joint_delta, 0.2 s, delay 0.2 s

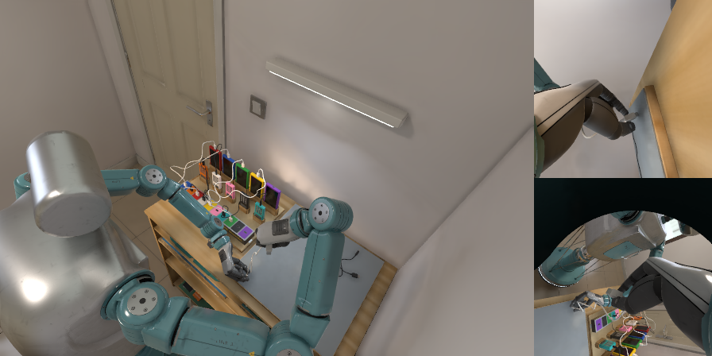R joints 89 68 -42 96 136 -115 -82, 361 -331 1215, 23 18 -96, -64 77 0, 2, tips 16 35 125, 16 59 126, 7 45 63. L joints 77 -9 -124 60 28 29 -11, 401 -235 840, 37 -75 -55, 80 56 -21, 8, tips 15 -30 124, 16 -62 125, 6 -44 65. Torso joints 319. Base. Camera 26 -521 1843, 58 39 -71, 63 -77 9

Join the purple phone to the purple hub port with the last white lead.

R500500500500500500500498t503525490i505473488m500500500 L501505502509500496497502t500501500i499497500m500500505
